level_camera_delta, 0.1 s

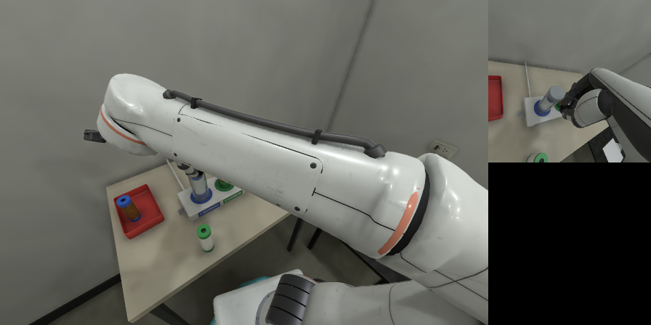R -137 358 375, 0 100 9, 11 -9 99, 5, tips 21 54 176, 34 80 178, 8 79 177, -14 60 80, -31 60 72. Camera 609, 0 67 75, 100 0 0

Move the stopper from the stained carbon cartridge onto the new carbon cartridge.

R499516458498517499495t503523492i497488496m500490495r500500500l501500500
